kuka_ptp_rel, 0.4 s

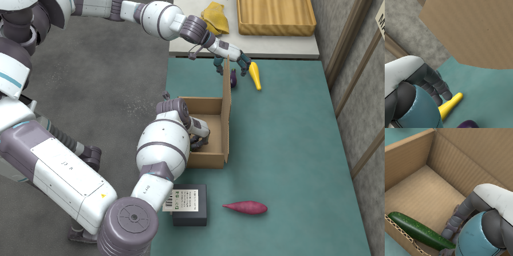R joints 102 40 -105 122 48 -67 81, 556 -23 34, -26 2 -97, 94 22 -25, 15, tips 22 38 153, 30 74 154, 5 74 154. L joints 46 50 -29 116 25 -64 33, 725 291 93, 24 7 -97, -96 14 -23, 64, tips 21 -16 153, 30 -100 155, 6 -101 154. Torso joints 473. Base. Camera 587 -774 1168, -1 58 -81, 100 3 0

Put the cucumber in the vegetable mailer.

R: GRIP(15.0)
R: SET_thumb({thumb_x -1.2, thumb_y -17.9, thumb_z 4.8})
R: SET_index({index_x 0.2, index_y 11.7, index_z 3.9})
R: SET_middle({middle_x -0.2, middle_y 7.5, middle_z 2.7})
L: PTP_REL {A1 -2.35, A2 -0.07, A3 -0.02, A4 -2.31, A5 -1.37, A6 3.81, A7 -0.30}
L: GRIP(54.7)
L: SET_thumb({thumb_x -0.1, thumb_y -10.6, thumb_z -1.0})
L: SET_index({index_x 0.0, index_y 6.5, index_z -1.0})
L: SET_middle({middle_x 0.0, middle_y 3.4, middle_z -1.0})
